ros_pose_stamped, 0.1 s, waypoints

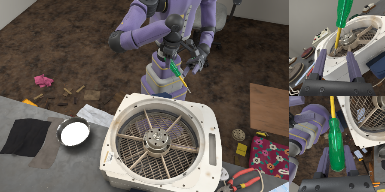R 302 -188 1024, 1 0 -100, 55 -83 1, 27. L 327 -95 945, 56 -83 0, -64 -44 -64, 40. Camera 843 -578 1636, -55 28 -78, 45 89 0
right_pose: {position: {x: 0.3015, y: -0.1875, z: 1.0237}, orientation: {x: 0.958, y: 0.288, z: 0.007, w: 0.004}}
right_gripper: {position: 0.0269}
left_pose: {position: {x: 0.3268, y: -0.0946, z: 0.9445}, orientation: {x: 0.476, y: -0.521, z: 0.701, w: 0.100}}
left_gripper: {position: 0.0400}

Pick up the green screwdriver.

right_pose: {position: {x: 0.2998, y: -0.1796, z: 1.0254}, orientation: {x: 0.953, y: 0.303, z: 0.000, w: 0.003}}
right_gripper: {position: 0.0004}
left_pose: {position: {x: 0.3345, y: -0.1060, z: 0.9430}, orientation: {x: 0.478, y: -0.522, z: 0.698, w: 0.108}}
